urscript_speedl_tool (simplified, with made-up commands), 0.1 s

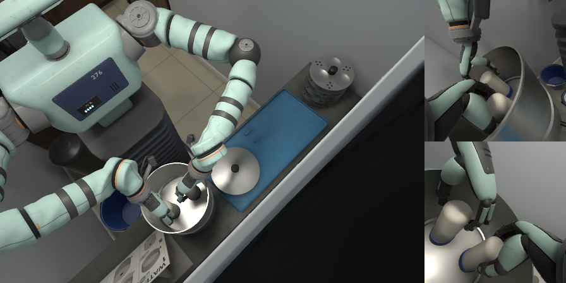R -194 727 70, -1 100 0, 65 0 -76, 49, tips 14 8 105, 19 69 105, 3 69 105. L -122 727 131, 1 100 1, 68 -1 73, 49, tips 13 -9 104, 18 -71 105, 3 -70 106. Base. Camera 989, -7 93 36, 100 7 0

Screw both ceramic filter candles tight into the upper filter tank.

right: speedl(in_tool([0.000, 0.000, 0.000, 0.00, 0.06, -1.78]), a=5)
right: rq_move(84)
right: set_thumb([-0.005, 0.010, 0.000])
right: set_index([0.000, 0.000, 0.000])
right: set_middle([0.000, 0.000, 0.000])
left: speedl(in_tool([0.002, 0.003, -0.005, -0.01, 0.01, -1.80]), a=5)
left: rq_move(82)
left: set_thumb([0.000, 0.000, 0.000])
left: set_index([0.009, -0.018, 0.000])
left: set_middle([0.000, 0.000, 0.000])
set_base([0.000, 0.000, 0.00])
